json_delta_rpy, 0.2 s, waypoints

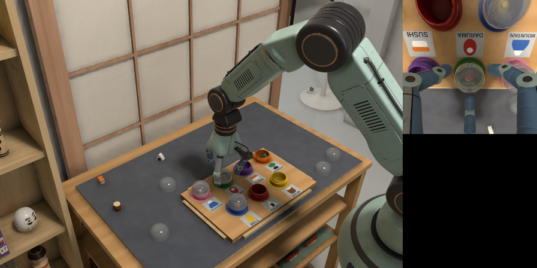R 96 -466 65, 0 0 -100, 88 -48 0, 64, tips 0 -40 146, 35 20 146, -35 20 146. Base. Camera 727 209 861, -51 -63 -58, -78 63 0

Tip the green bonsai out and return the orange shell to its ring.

{"arm": {"position": {"x": 0.0, "y": 0.0, "z": 13.0}, "thumb": {"thumb_x": 0.0, "thumb_y": -0.3, "thumb_z": 0.0}, "index": {"index_x": -0.1, "index_y": -0.2, "index_z": -0.1}, "middle": {"middle_x": 0.3, "middle_y": 0.0, "middle_z": 0.0}}}
